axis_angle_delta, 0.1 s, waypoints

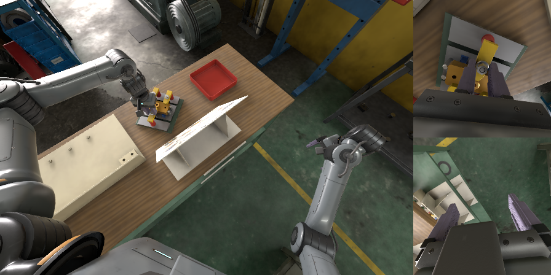R 542 -360 126, 0 0 -100, -74 -67 0, 94. L 485 422 100, 0 0 -100, -29 96 0, 25. Base. Camera 212 20 775, 34 13 -93, 37 -93 0

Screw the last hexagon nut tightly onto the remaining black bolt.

right position: 0.0 0.0 0.0; rotation: -0.57 -0.10 0.81 0.4
left position: 0.0 0.1 0.0; rotation: 0.00 -0.01 1.00 2.0; gripper: 0.0
base: 0.0 0.0 0.0
